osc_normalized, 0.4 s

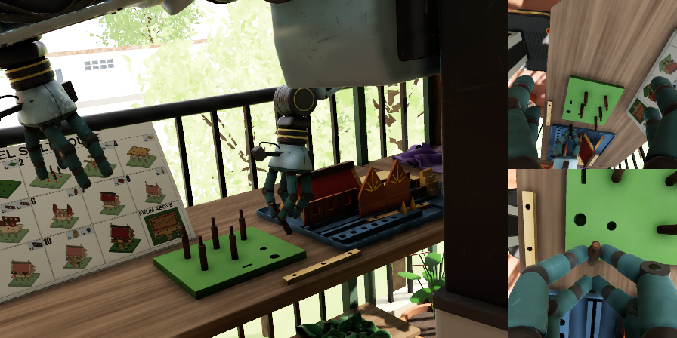R 361 -104 88, 0 24 -97, 99 -11 -2, 7, tips 18 -10 131, 19 13 132, -19 5 130, -19 -6 130. L 423 277 258, 2 -21 -98, 100 7 0, 112, tips 19 66 131, 19 -66 131, -19 -66 131, -19 66 131. Base. Camera -298 556 398, 73 -65 -23, -68 -73 -11

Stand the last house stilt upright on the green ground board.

[0.117, 0.102, -0.106, 0.450, -0.045, 0.026, 1.00, 0.000, 0.000, 0.000, 0.000, 0.000, 0.000, 0.000, 0.000, 0.000, 0.000, 0.000, 0.000, 0.000, 0.000, 0.000, 0.000, 0.000, 0.000, -0.99, 0.000, 0.000, 0.000, 0.000, 0.000, 0.000, 0.000, 0.000, 0.000, 0.000, 0.000, 0.000, 0.000, 0.000, 0.000]
